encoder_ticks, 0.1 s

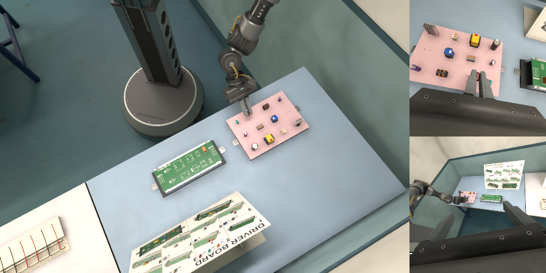R joints 154 18 -122 144 -5 -17 -26, 333 48 613, 28 78 -56, 92 -39 -9, 110. L joints -14 73 -48 105 17 -53 -76, 320 598 77, 47 45 -76, 69 -72 0, 8. Torso joints 921. Camera 787 626 1037, -33 -16 -93, -26 96 -7
3804,2247,662,3684,1988,1860,1748,110,1884,2874,1500,3244,2239,1448,1188,8,921

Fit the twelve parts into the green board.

3804,2247,662,3684,1988,1861,1748,110,1946,2838,1528,3268,2153,1383,1189,0,921
